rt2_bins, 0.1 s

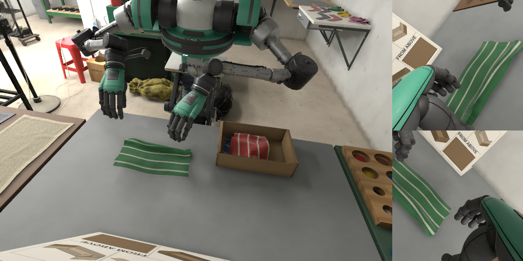R 457 -181 916, 11 2 -99, 97 23 11, 61, tips 15 9 124, 21 84 125, 4 84 125, -12 85 121, -28 87 109. L 486 39 891, 7 -4 -100, -87 50 -8, 67, tips 15 -6 124, 21 -87 125, 4 -88 125, -13 -88 122, -27 -86 110. Base. Camera 1024 159 1357, -76 -10 -65, -17 98 5

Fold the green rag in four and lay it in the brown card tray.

0 127 123 133 128 128 128 94 128 128 128 128 128 128 128 128 128 128 128 128 128 128 128 131 125 128 129 129 117 79 128 128 128 128 128 128 128 128 128 128 128 128 128 128 128 128 128 128
